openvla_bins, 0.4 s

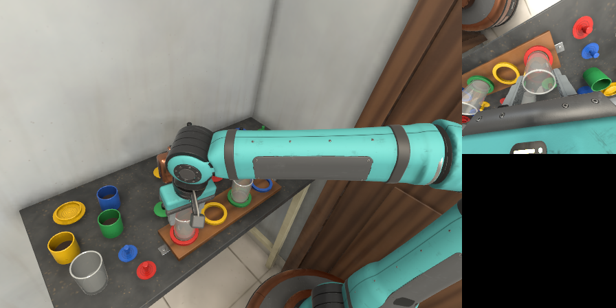R -112 147 619, -20 65 73, -85 25 -46, 57. Camera 613, 12 -76 -63

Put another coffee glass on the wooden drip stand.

128 129 129 128 128 128 109
